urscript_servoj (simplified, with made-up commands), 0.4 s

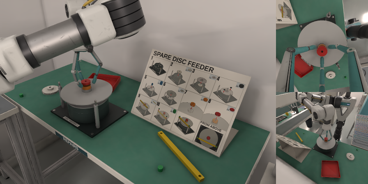R joints 112 33 -109 100 -74 80 108, 481 -59 159, 0 0 -100, -71 70 0, 51, tips 0 -32 199, 28 16 199, -27 16 199. Torso joints 368. Base. Camera -64 -774 627, 67 54 -51, 62 -78 0
servoj([1.9589, 0.5735, -1.9036, 1.7527, -1.3001, 1.3942, 1.8853])
rq_move(181)
set_thumb([0.000, -0.032, 0.199])
set_index([0.028, 0.016, 0.199])
set_middle([-0.027, 0.016, 0.199])
set_torso([0.368])
set_base([0.000, 0.000, 0.0000])

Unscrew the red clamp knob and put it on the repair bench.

servoj([2.0156, 0.5606, -1.9799, 1.7568, -1.2546, 1.3403, 2.7004])
rq_move(194)
set_thumb([0.000, -0.030, 0.199])
set_index([0.025, 0.015, 0.199])
set_middle([-0.025, 0.014, 0.199])
set_base([0.000, 0.000, 0.0001])
